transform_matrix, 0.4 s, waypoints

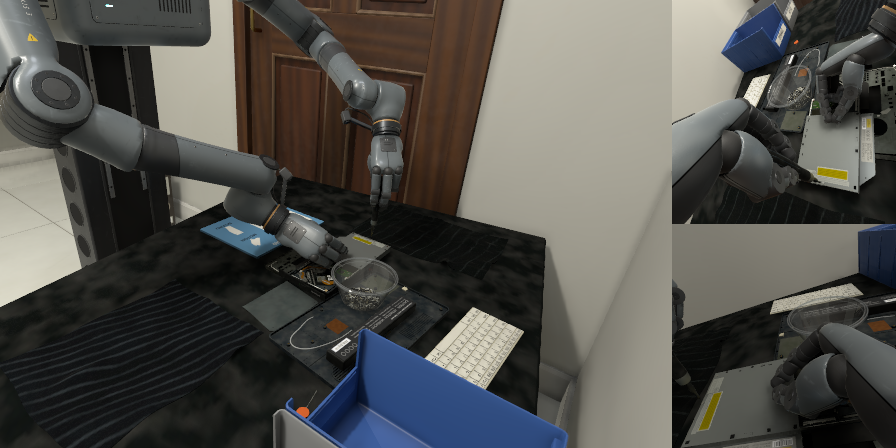R 471 158 533, 25 74 -63, 95 -32 1, 0, tips 17 42 123, 24 54 125, 6 44 71, -13 41 63. L 485 271 626, -1 4 -100, -64 77 4, 8, tips 16 -34 123, 24 -58 124, 6 -59 124, -14 -43 56. Base. Camera 883 -468 960, -50 74 -44, 81 59 7
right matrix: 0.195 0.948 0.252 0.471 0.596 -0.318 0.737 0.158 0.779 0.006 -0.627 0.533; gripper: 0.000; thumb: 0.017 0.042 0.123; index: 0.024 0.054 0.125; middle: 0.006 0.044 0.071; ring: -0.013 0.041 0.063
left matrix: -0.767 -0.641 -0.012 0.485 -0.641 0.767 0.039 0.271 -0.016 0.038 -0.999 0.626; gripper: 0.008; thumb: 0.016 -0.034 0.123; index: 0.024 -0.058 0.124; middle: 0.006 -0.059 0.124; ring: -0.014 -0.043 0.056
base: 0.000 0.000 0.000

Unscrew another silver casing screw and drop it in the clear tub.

right matrix: 0.195 0.948 0.251 0.471 0.597 -0.318 0.737 0.158 0.778 0.006 -0.628 0.532; thumb: 0.016 0.043 0.122; index: 0.024 0.051 0.124; middle: 0.006 0.044 0.072
left matrix: -0.995 0.104 -0.001 0.483 0.104 0.995 -0.008 0.270 0.001 -0.008 -1.000 0.626; gripper: 0.000; thumb: 0.022 -0.070 0.105; index: 0.023 -0.040 0.116; middle: 0.006 -0.040 0.113; ring: -0.013 -0.042 0.057
